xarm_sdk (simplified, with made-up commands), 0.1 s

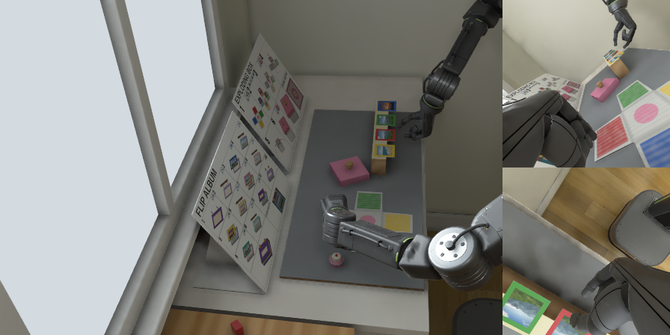R 419 -304 840, 83 -10 -55, -54 7 -84, 14, tips 12 21 104, 13 58 105, 5 37 63, -8 34 55, -18 33 50. L 555 69 831, 9 -39 -92, -21 89 -40, 0, tips 17 -37 67, 15 -40 105, 5 -37 63, -9 -34 55, -19 -32 50. Base. Camera 391 1156 1901, 26 -73 -63, -96 -25 -10
right.set_servo_cartesian([419.4, -303.5, 839.6, -123.3, 0.0, -96.9])
right.set_gripper_position(146)
right.move_thumb(12.3, 20.9, 104.3)
right.move_index(13.1, 57.8, 105.4)
right.move_middle(5.4, 36.9, 62.6)
right.move_ring(-8.4, 33.8, 55.1)
right.move_little(-18.0, 33.2, 50.0)
left.set_servo_cartesian([554.9, 69.0, 830.7, -156.3, -0.1, -166.7])
left.set_gripper_position(0)
left.move_thumb(17.4, -37.3, 67.2)
left.move_index(14.9, -39.8, 104.5)
left.move_middle(5.1, -36.8, 62.8)
left.move_ring(-8.6, -33.6, 55.2)
left.move_little(-18.9, -32.4, 50.0)
base.move(0.0, 0.0, 0.0)

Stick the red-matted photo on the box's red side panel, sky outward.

right.set_servo_cartesian([432.4, -304.3, 833.2, -122.9, 0.1, -96.9])
right.set_gripper_position(70)
right.move_thumb(12.3, 26.1, 104.3)
right.move_index(12.5, 52.7, 105.4)
right.move_middle(5.4, 36.8, 62.6)
right.move_ring(-8.4, 33.9, 55.1)
right.move_little(-17.7, 33.0, 50.8)
left.move_thumb(18.2, -37.7, 68.0)
left.move_index(14.2, -39.7, 103.9)
left.move_middle(5.1, -36.8, 62.7)
left.move_ring(-8.6, -32.9, 55.9)
left.move_little(-18.5, -32.1, 50.6)
